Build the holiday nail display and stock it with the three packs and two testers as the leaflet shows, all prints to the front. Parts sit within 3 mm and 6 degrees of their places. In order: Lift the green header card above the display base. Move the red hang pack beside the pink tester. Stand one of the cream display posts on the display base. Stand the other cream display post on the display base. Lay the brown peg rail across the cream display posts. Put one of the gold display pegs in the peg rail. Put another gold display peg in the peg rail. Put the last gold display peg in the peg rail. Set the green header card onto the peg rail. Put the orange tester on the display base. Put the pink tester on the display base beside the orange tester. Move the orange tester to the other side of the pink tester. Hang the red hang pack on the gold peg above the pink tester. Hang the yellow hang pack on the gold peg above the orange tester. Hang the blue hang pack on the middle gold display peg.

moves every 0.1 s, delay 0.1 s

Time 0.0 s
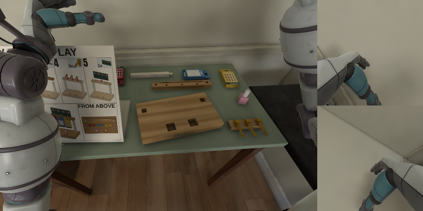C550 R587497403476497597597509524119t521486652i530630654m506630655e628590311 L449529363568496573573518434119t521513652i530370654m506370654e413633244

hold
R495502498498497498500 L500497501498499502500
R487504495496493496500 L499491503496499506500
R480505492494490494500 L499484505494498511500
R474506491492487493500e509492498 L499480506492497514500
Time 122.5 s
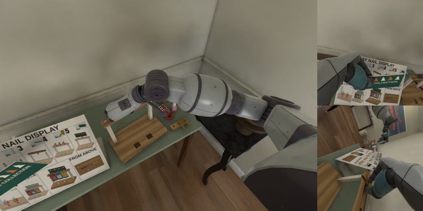C550 R455623342457579543420488441001t522543653i524573655m509556578e607604328 L378612272556568548565500424000t522449653i525431654m509444579e400611121

Rt500496500i499504500
Rt500495499i499505499
Rt500495500i499503500 Lt503490497
Ri500499500
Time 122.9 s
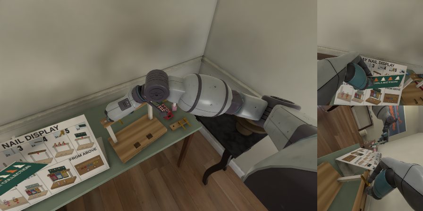C550 R455623342457579543420488441006t522540653i524577654m509556578e607604328 L378612272556568548565500424000t522449653i525431654m509444579e400611121

Ri500499500m500500502
hold
Rm500500502
Rm500499502
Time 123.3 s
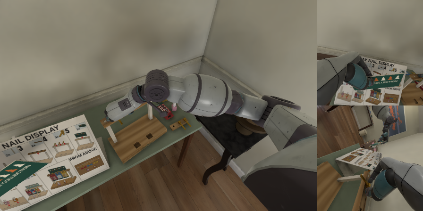C550 R455623342457579543420488441009t522537653i524577654m509556580e607604328 L378612272556568548565500424000t523449653i525431654m509444579e400611121

R502494498m500499501
R506483494t501500500
R514475493m500500503
R524473493t499500500i500501500m500501505
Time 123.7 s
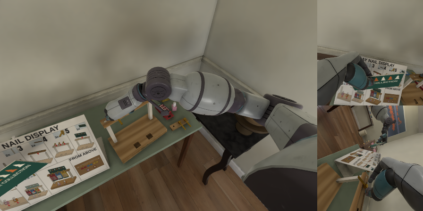C550 R457618340456579543420488441008t522537653i524577654m509555581e608603328 L378612271556568548565500424000t523449653i525431654m509444579e400611121

R534485498500501500500t499500500m500500506
R541505507500502500500m500501505
R544520514500502500500m500500503
R544525517500502501500m500500503
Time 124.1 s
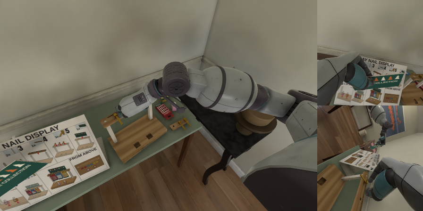C550 R472616341457579545419489443009t521537653i524578654m509556588e622594324 L378612272556568548565500424000t523449653i525431654m509444579e400611121

R544526516500502501500i500501500
R544526516m500500502
R543524515501502500500i500501501m500500502
R543525516
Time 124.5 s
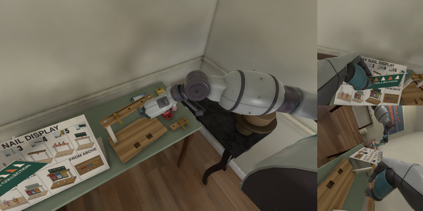C550 R491626348458578546418488445009t521537653i524579654m509555590e640583312 L378612271556568548565500424000t523449653i525431654m509444579e400611121

R544525516500502501500m500499502
R544525516500502501500
R543525516500502501500
R543525516500502500500
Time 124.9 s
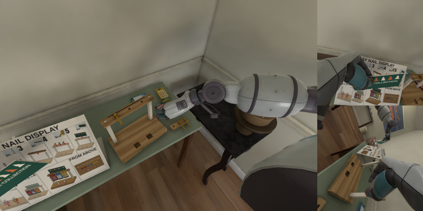C550 R510637354458577548416487448009t521537653i524579655m509554593e652570303 L378612272556568548565500424000t523449653i525431654m509444579e400611121

R543525516500502500500
R543525516501502501500
R543525515501502501500
R543525515
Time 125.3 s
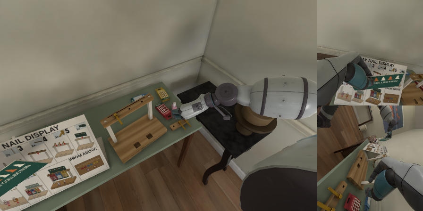C550 R529647361459576550414486450009t521537653i524579655m509554593e658561297 L378612271556568548565500424000t523449653i525431654m509444579e400611121

R538525514500502500500
R531527513
R519527510500501500500e499509499
R507526507e496517501
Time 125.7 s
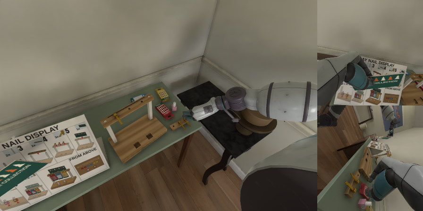C550 R544659367460576550413486452009t521537653i524579655m509554593e660559293 L378612272556568548565500424000t523449653i525431654m509444579e400611121

R500519504501501500500
hold
R500501500
hold
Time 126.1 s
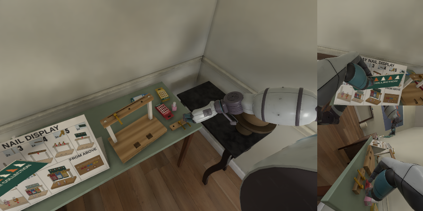C550 R545665369460576551413486452009t521537653i524579655m509554593e659565294 L378613272556568548565500424000t523449653i525431654m509444579e400611121

hold
hold
R499508502500499500500
R498515504
R497517504500499501500e495524497
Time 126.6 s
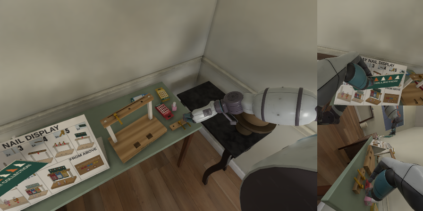C550 R544666369460576551413486452009t521537653i524579655m509554593e658567294 L378613272556568548565500424000t523449653i525431654m509444579e400611122

R497513504e496521496
R499512503e496516498
R499509503e497511499
R499505502
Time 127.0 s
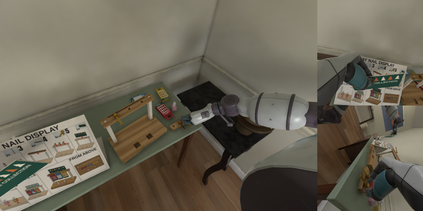C550 R543673370458575551414485451009t521537653i524579655m509554593e656575293 L378612272556568548565500424000t523449653i525431654m509444579e400611121

hold
hold
Lt501490496
Rt500501500i500497500
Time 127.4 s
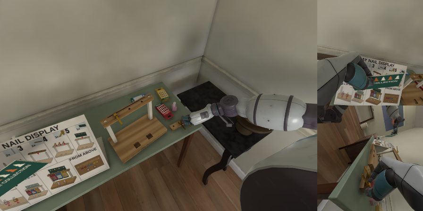C550 R543674371458575551414485451009t521537653i524579655m509554593e656577292 L378612272556568548565500424000t523449653i525431654m509444579e400611121

Rt500504500i500494500
Rt500504500i500494500
Rt500504500i501493500
Rt500504500
